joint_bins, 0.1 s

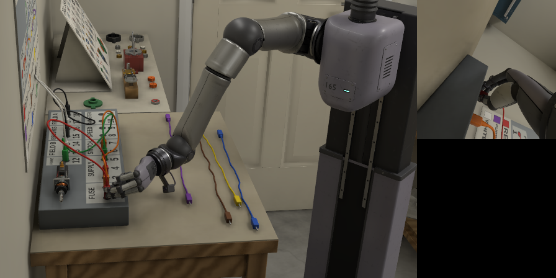R joints 106 -4 -11 83 2 59 -60, 685 -223 947, 75 -60 -29, 66 73 19, 6, tips 9 30 103, 19 47 106, 5 50 105, -9 36 47. Torso joints 817. Base. Camera 1588 753 1700, -71 -56 -42, -64 77 5

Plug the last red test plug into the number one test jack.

128 128 128 128 128 128 128 0 128 128 128 128 128 128 128 128 128 128 128 128 128 128 128 128
